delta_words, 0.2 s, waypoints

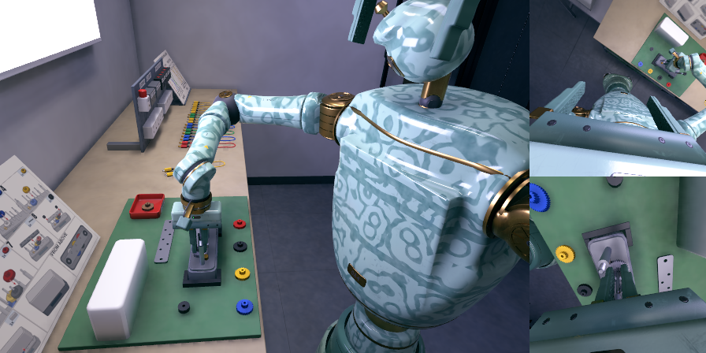R -140 555 637, -1 100 0, -99 -1 -10, 13. L 142 36 383, -16 98 -8, -44 0 90, 110. Base. Camera 631, 2 48 88, 100 -4 0

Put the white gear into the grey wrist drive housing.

R down 1 tipaway 1 close 5 L down 1 B500500500
